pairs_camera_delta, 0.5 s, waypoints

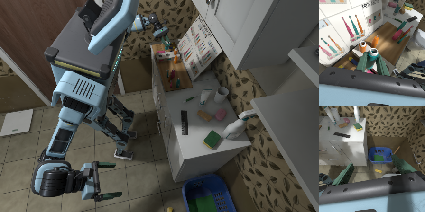R -171 284 671, 77 20 61, 35 65 -67, 110. L 64 -478 1335, 52 83 21, -74 56 -38, 27. Base. Camera 974, 1 -55 -84

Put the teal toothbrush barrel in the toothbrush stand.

R: position x=+0 y=+0 z=+0 | L: position x=+5 y=+35 z=-4 rotation rx=-15.2 ry=+17.0 rz=+6.5 grip=-27 | base forward=+0 left=+0 turn_left=+0.0
